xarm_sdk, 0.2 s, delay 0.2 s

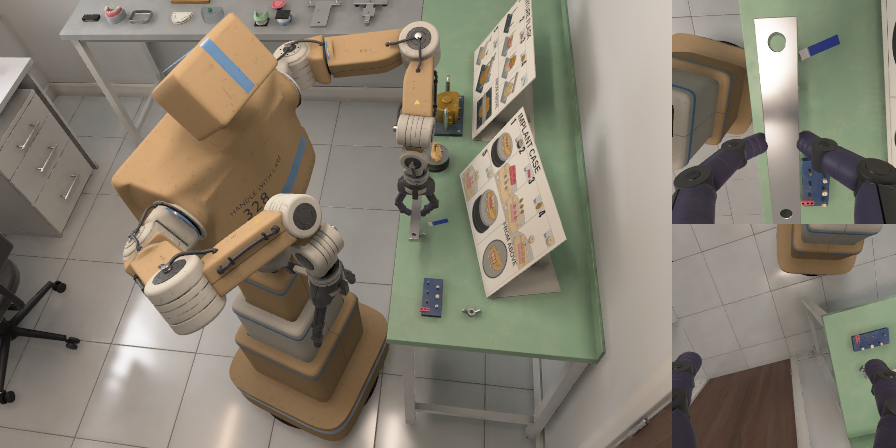R 358 -198 377, 0 0 -100, 0 100 0, 126, tips 0 -74 146, 0 74 147. L 355 223 153, 0 0 -100, 95 31 0, 19, tips 0 17 145, 0 -19 146. Base. Camera 689 -574 1384, -34 45 -82, 88 45 -12
right.set_servo_cartesian([358.3, -198.4, 376.9, 179.9, -0.1, 180.0])
right.set_gripper_position(850)
right.move_thumb(0.0, -74.4, 146.1)
right.move_index(0.0, 73.7, 146.7)
left.set_servo_cartesian([355.0, 223.3, 152.7, 179.9, 0.3, 108.0])
left.set_gripper_position(129)
left.move_thumb(0.0, 17.0, 145.0)
left.move_index(0.0, -18.6, 145.6)
base.move(0.0, 0.0, 0.0)

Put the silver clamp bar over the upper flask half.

right.set_servo_cartesian([358.0, -197.8, 377.2, 179.9, -0.1, 180.0])
right.move_index(0.0, 73.6, 146.8)
left.set_servo_cartesian([329.4, 323.7, 153.5, 180.1, 0.0, 108.0])
left.set_gripper_position(28)
left.move_thumb(0.0, -9.9, 130.6)
left.move_index(0.0, 21.1, 122.7)
base.move(0.0, -0.2, 0.0)
